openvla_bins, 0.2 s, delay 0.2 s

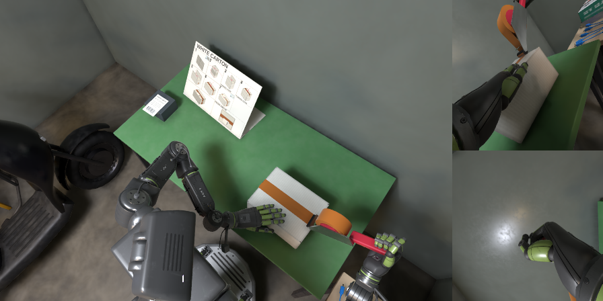R 483 244 886, -13 -89 -44, 86 -31 39, 0, tips 37 65 102, 20 42 64, 5 40 64, -10 37 61, -22 34 59. L 140 301 1228, 48 34 81, -87 33 38, 31, tips 56 -104 74, 27 -146 94, 4 -155 99, -18 -146 96, -40 -123 85. Base. Camera 1311, -7 -46 -89

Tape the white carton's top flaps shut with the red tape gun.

138 135 128 132 124 130 0 128 128 128 128 128 128 128 128 128 128 128 128 127 128 128 128 128 128 128 128 128 44 128 128 128 128 129 129 128 128 128 128 129 129 128 128 128 128 128 128
